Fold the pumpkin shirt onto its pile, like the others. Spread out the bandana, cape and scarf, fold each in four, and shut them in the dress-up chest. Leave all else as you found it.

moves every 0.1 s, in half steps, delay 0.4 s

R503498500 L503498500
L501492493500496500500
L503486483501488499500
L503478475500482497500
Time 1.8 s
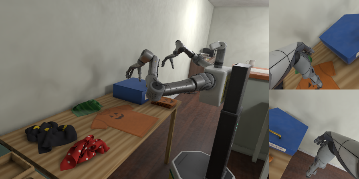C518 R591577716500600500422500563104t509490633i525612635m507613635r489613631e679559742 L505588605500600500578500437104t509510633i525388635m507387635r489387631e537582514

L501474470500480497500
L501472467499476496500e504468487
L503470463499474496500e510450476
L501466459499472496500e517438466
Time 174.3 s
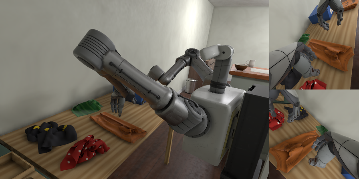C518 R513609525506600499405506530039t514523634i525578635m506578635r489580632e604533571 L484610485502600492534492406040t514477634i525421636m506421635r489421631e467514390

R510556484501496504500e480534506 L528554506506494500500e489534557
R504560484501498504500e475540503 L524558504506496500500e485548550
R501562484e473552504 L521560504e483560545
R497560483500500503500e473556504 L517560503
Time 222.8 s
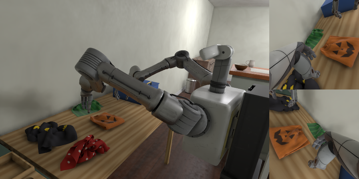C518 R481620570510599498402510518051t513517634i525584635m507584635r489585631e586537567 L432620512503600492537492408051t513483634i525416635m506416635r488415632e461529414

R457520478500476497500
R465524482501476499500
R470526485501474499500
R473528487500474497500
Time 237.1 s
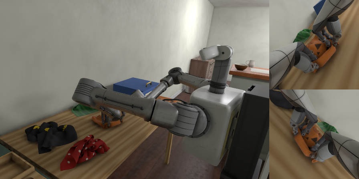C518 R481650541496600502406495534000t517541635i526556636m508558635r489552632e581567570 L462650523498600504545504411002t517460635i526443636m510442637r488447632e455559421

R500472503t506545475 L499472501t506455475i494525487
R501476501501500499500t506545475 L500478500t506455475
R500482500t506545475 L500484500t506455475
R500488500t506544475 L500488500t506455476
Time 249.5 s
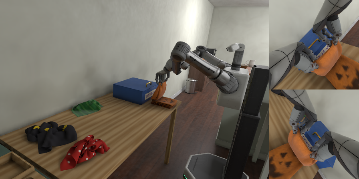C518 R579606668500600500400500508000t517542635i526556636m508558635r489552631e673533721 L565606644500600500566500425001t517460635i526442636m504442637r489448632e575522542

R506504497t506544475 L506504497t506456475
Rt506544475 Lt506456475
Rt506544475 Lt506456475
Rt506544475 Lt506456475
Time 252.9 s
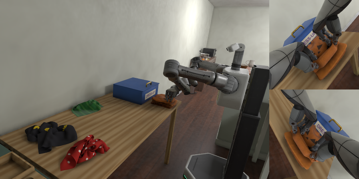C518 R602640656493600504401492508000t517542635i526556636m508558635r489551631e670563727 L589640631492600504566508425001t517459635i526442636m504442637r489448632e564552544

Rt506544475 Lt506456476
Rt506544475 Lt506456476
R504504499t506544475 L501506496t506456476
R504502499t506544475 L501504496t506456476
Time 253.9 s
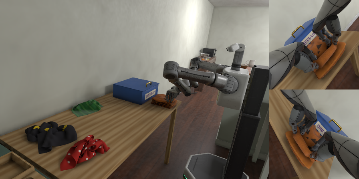C518 R603641655491599505401490508000t517542635i526556636m508558635r489551631e670564726 L590641631490599505565510425001t517459635i526442636m504442637r489448632e564554545

Rt506544475 Lt506456476
Rt506544475 Lt506456476
Rt506544475 Lt506456476
Rt504534483i495481491m498494496r500506501 L503500497t504466483i496517491m501510493r500495501
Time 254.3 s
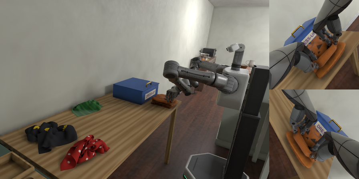C518 R603641655491599505401491508000t517542635i526557636m508558635r489551631e670564726 L590641630491600504566509425001t517459635i526442636m504442637r489448632e564553544

R504498499499500499500t500506496i499505500m499510500r500520502 L504500496t500493495i499496498m502491498r500480502
R507498499t497481499i500521500m499521500r500530501 L504498493t497518500i500480500m502476500r500468502e500496497
R507498499500500497500t496473500i502523499m499519501 L504498493500500497500t496525500i500476500m501481499r500478499e500492494
R508498497t495471500i501523497m499518500r500511498 L506498494t495528500i499478499m501482499
R508496497499500499500t498488500i500511498m500509500r500506499 L507498493499500499500t498512500i498487499m500493499r500495498
R508496497499500499500t500498500i500503499 L507496493499500499500t500503500i498493499
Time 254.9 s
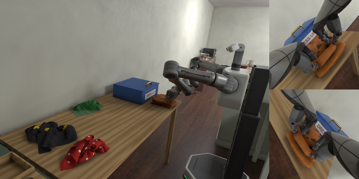C518 R604640655492600504401491508003t517544633i524563637m507563634r489564633e670564727 L590641630491600504566509425005t517458633i526437635m506436636r488435633e564553544

R508496497499500499500i500498501 L508496494t500498500i500499500
R510496496499500499500 L508496494499500499500t500498500i501503500
R510496496499500499500 L507498493i501505501
R508496497500500497500 L507496493499500499500
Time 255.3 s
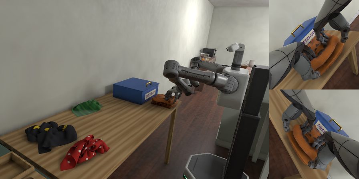C518 R605640655493600504401493508054t513516634i525586635m506584635r489583631e670563727 L591640629493600504566508425055t513485634i524412635m507416635r488417632e564552544

R508496497 L507496493
R508496497499500499500 L507496496500500497500
R508498497 L507498496
R507498499499500499500 L506498494
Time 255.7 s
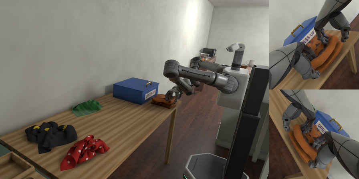C518 R607640654494600503401494508051t513517634i525584636m507585635r489585632e671563727 L592640627494600503566506425051t513483634i525415635m506415635r488415631e564551543

R506498497 L506498494
hold
hold
R503498500
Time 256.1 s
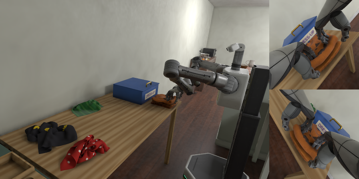C518 R609639654495600502400495508051t513517634i525584636m507585635r489585632e672562727 L594639627495600503566505425051t513483634i525416636m506415635r488415631e564551542

hold
L501498499
hold
R501496499499500499500 L501496499499500499500
R500490500497504494500 L500488500496498496500
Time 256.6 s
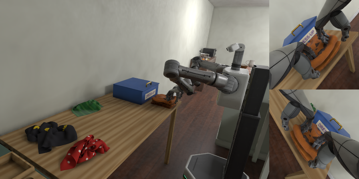C518 R609639653496600502400496508051t513517634i525584636m507585635r489585632e672562727 L594639626495600503566505425051t513483634i525416636m506415635r488415631e564551542

R500482500497506492500 L501480501494496492500
R499476499494510489500 L501474501493496487500
R499472499493512484500 L501472501491494486500
R500474500491514483500 L499474501489492483500e514446503
R501478499490516482500 L500476503487492482500
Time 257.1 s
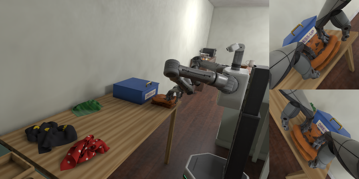C518 R609638654498600501400497509051t513517634i525584636m507585635r489585632e672560727 L594639626497600502566503425051t513483634i525416636m506415635r488415631e565549542

R506486497491514480500e493462490 L504482501487494482500
R510490493491510480500e490466484 L510490499487494482500
R518496487490508479500 L517496491487494482500
R524500484490506482500 L523500489489494483500
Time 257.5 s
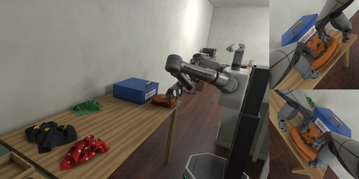C518 R609634653508600496402508517051t513517634i525584636m507585635r489585632e671553726 L594634626508600495569491428051t513483634i525416636m506416635r488415631e567540542

R520504489493504487500 L518504490493496487500
R513512493497502492500 L511512494496498493500
R507520496497500494500 L507522496496500496500
R504526496499500496500 L504526496
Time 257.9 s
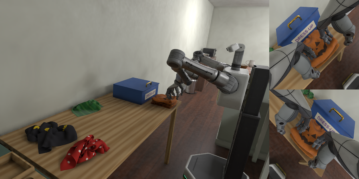C518 R612632652522597487406524524051t513517634i525584636m507585635r489585632e670546724 L596632626522597487570475433051t513483634i525416636m506416635r488415631e570533544

R503524497 L503524497499500499500
R501518499499500499500 L501518499500500497500
R503508500
R503502500500500500500m500499500
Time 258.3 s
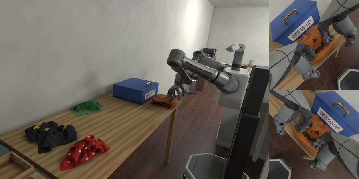C518 R615634650529594483409532525051t513517634i525584636m507585635r489585632e669547723 L600634624529594483569467436051t513483634i525416636m506416635r488415631e569534545

hold
Rm500500501
R500494500t500497500i500503500m500503501r500503500 L501496499499500501500t500503500i500496500m500497500r500497500
R499482501504500501500t499494500i500507500m500508501r500506500 L500484500499500504500t499506500i500492500m500493500r500494500
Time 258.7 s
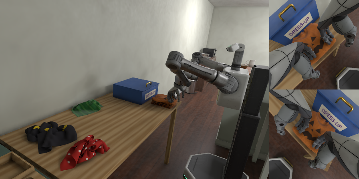C518 R615638650530594482409534525051t513517634i525584636m507585635r489585632e668550723 L600638624530594482569466436050t513483634i525416636m506416635r488415631e568537546

R497468503507498501500t499491500i500510500m500512500r500509500 L499468501499502507500t498509500i500487499m500488500r500491500e513468507
R496454504511498500500t498490500i500511500m500511500r500511500 L494456503497502508500t498511500i500488499m500489500r500489500e517454506
R493446507511498500500t498490500i500510500m500509499r500510500 L490448501497502508500t498510500i500491500m500491500r500490500e521452504
R490442513510498501500 L484444501497502508500
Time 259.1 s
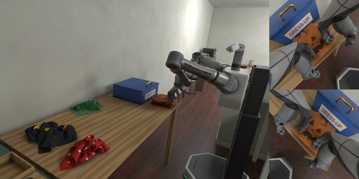C518 R615638650530594483409534525051t513517634i525584636m507585636r489585632e668550723 L600638624530594482569466436051t513483634i525416636m506415635r488415631e568537546

R487444518507500501500 L480444500499502507500m500498500
R486444523503500503500e523458497 L473446499500502506500i500501500
R486446528501500504500 L467448496501502504500i500501500
R485448533501500504500 L463448495
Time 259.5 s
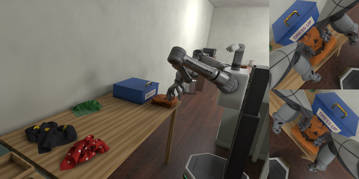C518 R614630651529595489409531526076t511505634i525597636m507598636r489598632e668542721 L598630624525595481570469436077t511495634i525401635m506402635r488402632e572529546

R485450538503498503500 L460450495503502503500
R483452543503498503500 L455452492504502504500
R485454547501500504500 L449456489
R483456551501500504500 L445458488501502504500
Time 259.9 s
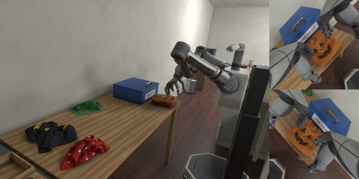C518 R610618656527596492408529526082t511502634i525600636m507600635r488600632e673533721 L592619624521596481570472435082t511498634i525400635m506400635r488399632e575521541

R482458555503500506500 L439458488501502504500e511490469
R479462561 L435460486503502503500e510494470
R481468562501500504500 L433464485503502503500e507500473
R480472559501498504500 L435470483503502506500e503504477
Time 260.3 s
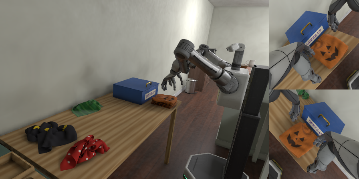C518 R607609665525597493407526526083t511502634i525600636m507600635r488600632e681529723 L582609622519597483570474433082t511498634i525400635m506400635r488399632e578517532

R482478555 L442478485e500506483
R486482545503500503500 L453482488e499506490
R493490533 L466488492501500501500e497506494
R497494517 Le499502499
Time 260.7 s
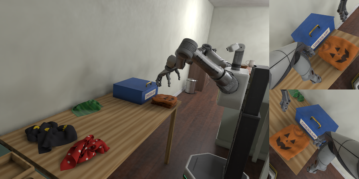C518 R602601678522597494406523526083t511502634i525600636m507600635r488600632e688528725 L568601620517597484569477431082t511498634i525400635m506400635r488399632e580516525

L497496497
hold
hold
hold
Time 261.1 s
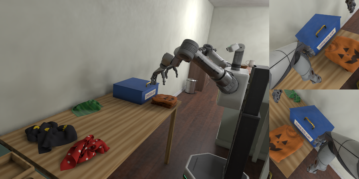C518 R598597688520598495406521526083t511502634i525600636m507600635r488600632e691528726 L558597617515598485569479431082t511498634i525400635m506400635r488399632e580516522

hold
R503498497 L503500500
hold
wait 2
B502500500
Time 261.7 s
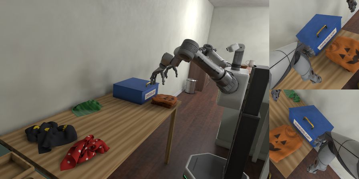C518 R598597689520598495406521526083t511502634i525600636m507600635r488600632e691528726 L557597617515598485569479431082t511498634i525400635m506400635r488399632e581516521

B508500500
B519500499
R497502500 B530500499
B539500499
B545500499
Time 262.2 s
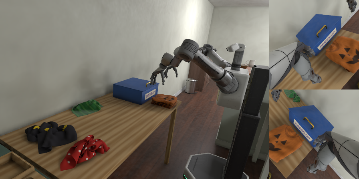C518 R598597688520598495406521526083t511502634i525600636m507600635r488600632e691528726 L557597617515598485569479431082t511498634i525400635m506400635r488399632e580516522

B549500498
B549500498
B546499498
B541499499
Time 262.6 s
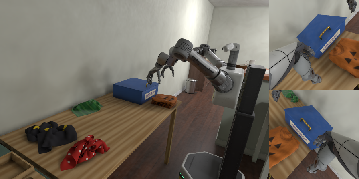C518 R589597694520598495406521526083t511502634i525600636m507600635r488600632e681528732 L547597623515598485569479431082t511498634i525400635m506400635r488399632e570517528

B533500499
B523500499
B512500500
hold
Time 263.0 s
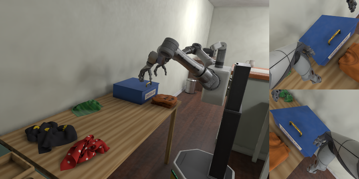C518 R571597705520598495406521527083t511502634i525600636m507600635r488600632e665528742 L530598634515598485569479430082t511498634i525400635m506400635r488399632e553516538

hold
hold
hold
hold
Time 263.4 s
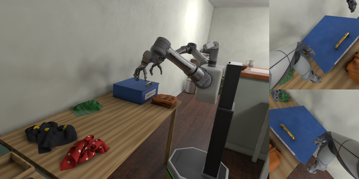C518 R563598711520598495406521527083t511502634i525600636m507600635r488600632e657528747 L521598640515598485568479430082t511498634i525400635m506400635r488399632e544516544

hold
hold
R496498482501502504500i500501500m500499500 L496494490503500503500i500501500m500501500
R487498465501504507500t501504500i500497500m500496500r500496500 L487492482507498507500t501497500i500504500m500504500r500504500
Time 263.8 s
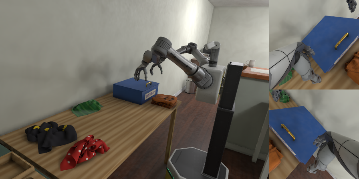C518 R563597710520598495406521527083t511502634i525600636m507600635r488600632e656528747 L521597640514598485569479430082t511498634i525400635m506400635r488399632e544516544

R479500448504508510500t501507500i500494499m500492500r500493500 L480490472511498511500t501493500i500508500m500508500r500507500
R471498438506510514500t502510500i500491499m500490500r500490500 L474486466513498513500t502490500i500510500m500510500r500510500
R470498431506510517500t502511500i500490500m500489500r500490500 L470484462516496515500t502489500i500511500m500511500r500510500
R471500429506512517500t502511500i500490500m500489500r500489500e440498472 L469484461517496517500t502489500i500510500m500511500r500511500
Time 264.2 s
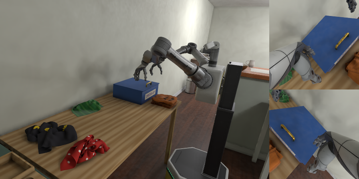C518 R562597709519598495406520527083t511502634i525600636m507600635r488600632e656528747 L521597639514598486569480430082t511498634i525400635m506400635r488399632e544517543

R473502434507512518500t501509500i500494500m500495500r500495500e439498471 L469484461517496517500t502490500i500511500m500511500r500511500
R474502441507512518500t500502500i500495500m500495500r500495500 L469486463517496517500t502491500i500511500m500510500r500511500
R479502451506512520500t500502500i500496500 L470486465516496518500t501491500i500511500m500510500r500511500
R484504459506512517500t500506499i500495500 L473488468517496520500t501491500i500505500m500505500r500506500
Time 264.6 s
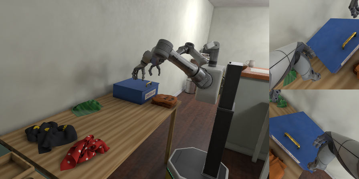C518 R556597697510599498406510534062t512512634i525591635m507589635r489590632e647528744 L515595633505600495571493430061t512488634i525412635m506411635r488410632e545520532

R489504469504508513500t500499500i500499500 L473488470518498518500t501496500i500504500m500505500r500505500
R490506473504504510500t500502500i500499500m500499500 L474490472520500520500t500492498i499506499m500504499
R490510479503504508500t500499500m500500501 L476490473518500521500t500501500i500501500m500501500
R491512480504504507500m500501500 L476490473518500521500t500499501i501500500m500501500
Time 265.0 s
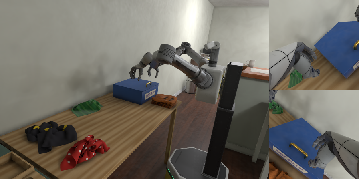C518 R550598685497600502410496543047t513519634i525583635m507582635r489583632e635528738 L507592626492599507573511433035t514476634i525426636m506425635r488424632e548526519

R493516484504504507500t500499500 L477492475520500520500t500493499i500504499m500503499
R494518486504502507500e474512486 L479492476520500520500t500501500i500499500m500501500
R496518490503502506500e480512489 L480494480518500518500t500498500i499500500
R497516494503502506500m500499500e483514492 L483496483516500518500t499503501i500497501m500498501
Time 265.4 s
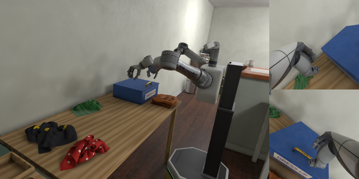C518 R547600679489599506412487547043t514521634i525581635m507580635r489582632e628530734 L501589620477595520571530436022t515469633i524431635m506430635r488429632e552533508

R499514499503502506500 L486496489514500514500
R500510500501502504500 L491498492510502510500
R501506501 L496498496506502506500
hold
